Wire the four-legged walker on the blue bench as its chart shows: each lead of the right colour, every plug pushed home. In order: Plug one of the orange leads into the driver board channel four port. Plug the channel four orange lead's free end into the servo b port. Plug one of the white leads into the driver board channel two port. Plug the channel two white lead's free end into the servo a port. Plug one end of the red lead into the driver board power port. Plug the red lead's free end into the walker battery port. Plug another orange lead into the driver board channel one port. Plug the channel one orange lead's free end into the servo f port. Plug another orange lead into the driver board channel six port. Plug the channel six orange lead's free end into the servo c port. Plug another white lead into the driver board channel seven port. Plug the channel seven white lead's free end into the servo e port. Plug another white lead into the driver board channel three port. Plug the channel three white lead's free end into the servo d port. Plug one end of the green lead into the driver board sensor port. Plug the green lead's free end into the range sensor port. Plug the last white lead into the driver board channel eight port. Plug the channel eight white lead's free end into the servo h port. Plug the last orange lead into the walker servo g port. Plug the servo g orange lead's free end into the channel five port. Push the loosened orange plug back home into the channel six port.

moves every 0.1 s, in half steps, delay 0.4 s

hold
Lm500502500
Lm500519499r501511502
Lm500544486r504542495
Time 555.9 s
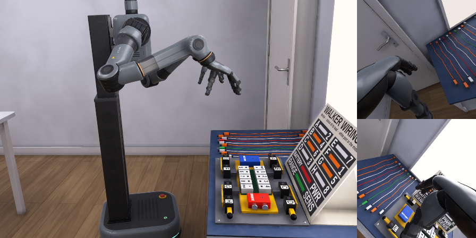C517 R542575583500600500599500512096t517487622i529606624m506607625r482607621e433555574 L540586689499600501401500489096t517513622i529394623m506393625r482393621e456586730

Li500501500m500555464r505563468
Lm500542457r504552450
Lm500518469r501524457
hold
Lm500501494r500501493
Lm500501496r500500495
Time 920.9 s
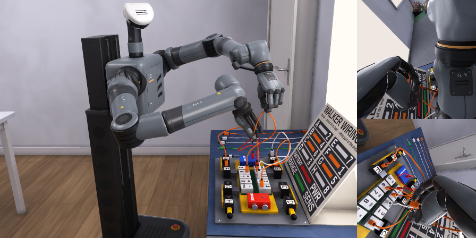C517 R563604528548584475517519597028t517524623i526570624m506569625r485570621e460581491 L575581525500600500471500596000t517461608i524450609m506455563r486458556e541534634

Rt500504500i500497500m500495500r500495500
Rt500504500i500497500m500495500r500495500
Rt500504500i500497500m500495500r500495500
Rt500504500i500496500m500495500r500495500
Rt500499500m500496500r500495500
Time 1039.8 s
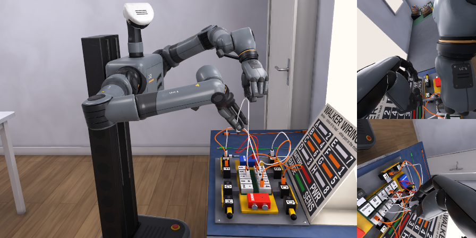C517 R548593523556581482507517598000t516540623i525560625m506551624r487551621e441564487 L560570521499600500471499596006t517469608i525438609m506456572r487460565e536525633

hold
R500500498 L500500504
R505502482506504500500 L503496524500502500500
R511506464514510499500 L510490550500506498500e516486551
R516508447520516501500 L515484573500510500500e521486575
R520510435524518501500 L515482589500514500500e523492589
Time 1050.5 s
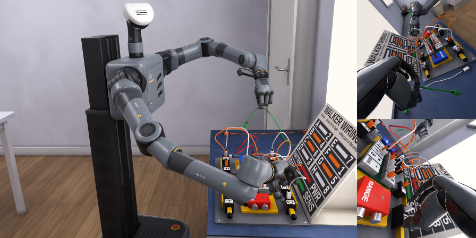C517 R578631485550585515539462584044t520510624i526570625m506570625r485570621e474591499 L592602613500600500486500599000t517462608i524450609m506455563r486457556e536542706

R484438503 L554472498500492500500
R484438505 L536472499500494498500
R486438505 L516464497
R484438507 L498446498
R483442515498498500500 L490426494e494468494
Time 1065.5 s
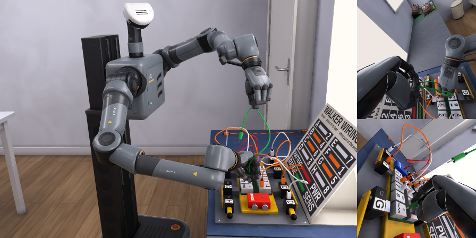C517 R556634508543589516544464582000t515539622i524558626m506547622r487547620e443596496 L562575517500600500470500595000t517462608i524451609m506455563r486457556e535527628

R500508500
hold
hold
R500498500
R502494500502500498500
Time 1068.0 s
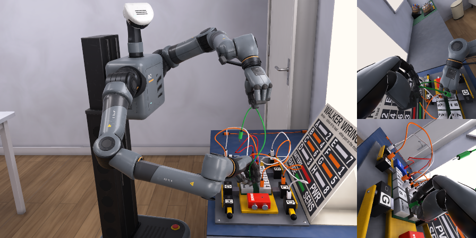C517 R556637509551584519541457580000t515540622i525559626m506548622r487547620e441601499 L562575517500600500470500595000t517462608i524451609m506455563r486457556e535527628

hold
R500510500
R500514498500500500500
R500518496
R500520496500500500500
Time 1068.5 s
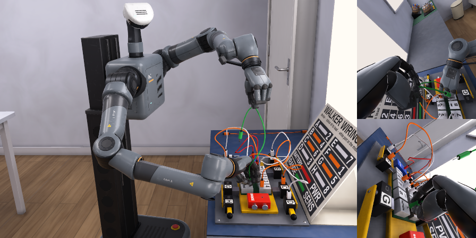C517 R556637509551584519541457580000t515540622i525559626m506548622r487547620e441602499 L562575517500600500470500595000t517462608i524451609m506455563r486457556e535527628

R498518496
R498522496 L502502498
hold
R500524496
R500524496
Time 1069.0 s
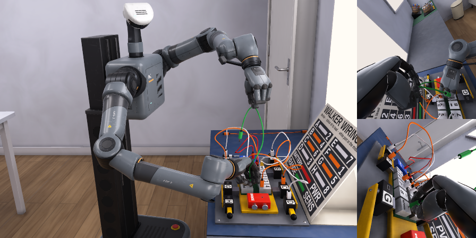C517 R556638509552583520540456580000t515541622i525560626m506549622r487547620e442602500 L562575517500600500470500595000t517462608i524451609m506455563r486457556e535527628

R498524496
R500526496
hold
hold
R498526496
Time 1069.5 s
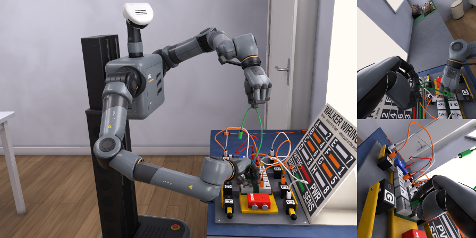C517 R556639508553583520540455580000t515542621i525561627m506550622r487547620e442603500 L562575518500600500470500595000t517462608i524451609m506455563r486457556e535527628

hold
R500526496
hold
hold
hold
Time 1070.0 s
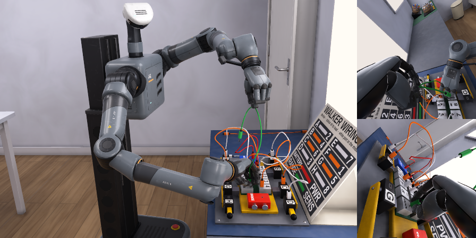C517 R556639508553582520540455580000t515543621i525562627m506550623r487547620e442603501 L562575518500600500470500595000t517462608i524451609m506455563r486457556e535527628

R500528498
R500530498
R498530498t506523489i498471489
R498526496
R498526498
R498528498
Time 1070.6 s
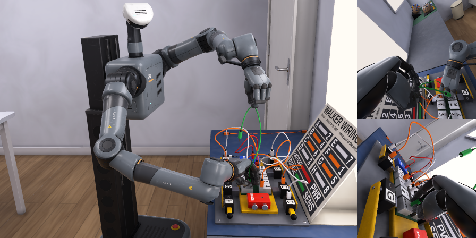C517 R556640508553582520540455580000t515544621i525562627m506551623r487547620e442603501 L562575518500600500470500595000t517462608i524451609m506455563r486457556e535527628

R498530498
hold
R498532498
hold
hold
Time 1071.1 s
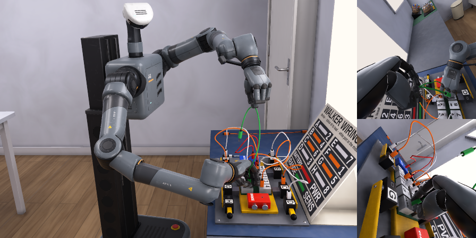C517 R556640508553582520540455580000t514545620i525563628m506551623r487547620e442603501 L562575518500600500470500595000t517462608i524451609m506455563r486457556e535527628

hold
R498534498
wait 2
R500532500
hold
R498532502
hold
R500532502500500504500
R500532504
hold
R498530504
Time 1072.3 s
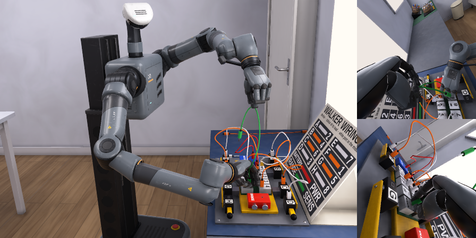C517 R556640508553582520540455580000t514545620i525562628m506552623r487547620e442604501 L562575518500600500470500595000t517462608i524451609m506455563r486457556e535527628

hold
hold
hold
hold
R500532502t508527485i497467485m500489495
R500534504t508528484i497466485
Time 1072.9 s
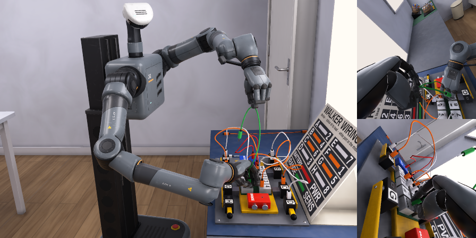C517 R556640508554582520540455580000t513545620i525562627m506552623r487547620e441604501 L562575517500600500470500595000t517462608i524451609m506455563r486457556e535527628

R500536504t508528484m500488495
R500538504
Rt509528484
R500538504
hold
hold
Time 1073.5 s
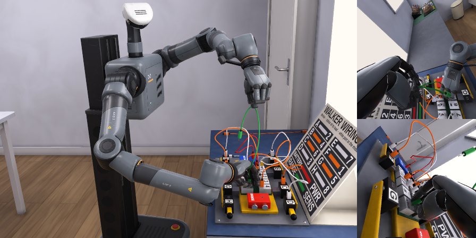C517 R556640509554582520540455580000t513546620i525562627m506552624r487547620e442604501 L562575518500600500470500595000t517462608i524451609m506455563r486457556e535527628

R500540504
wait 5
R500532504
R500522504
R500514504
R500508504
R500506504
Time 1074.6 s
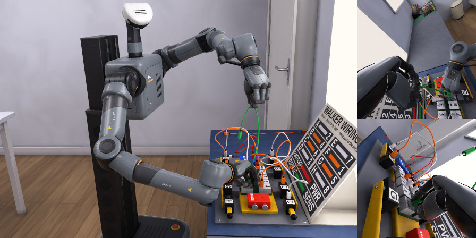C517 R556641509554582520540454580000t512546620i525562627m506553625r487547620e442604501 L561575518500600500470500595000t517462608i524451609m506455563r486457556e535527628

R500504502t509530483i497466485m500488494
hold
hold
R498504502
hold
